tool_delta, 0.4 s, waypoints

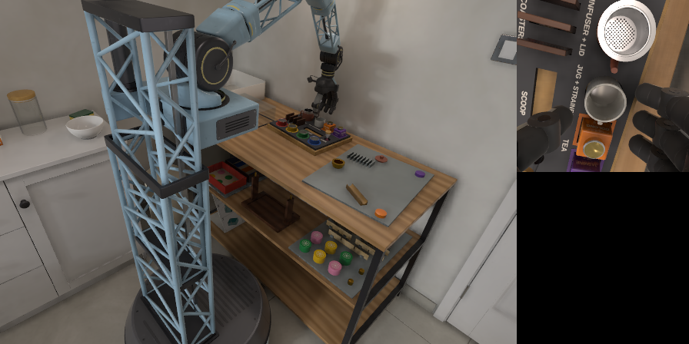R 347 608 1494, 1 100 4, 66 -4 75, 61, tips 0 -43 176, 30 40 178, 0 41 178, -30 41 178. Base. Camera 1499, 3 55 83, 100 -5 0

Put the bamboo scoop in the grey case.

R498499486500500500499t500501500i500499500m500499500r500499500 B500500500
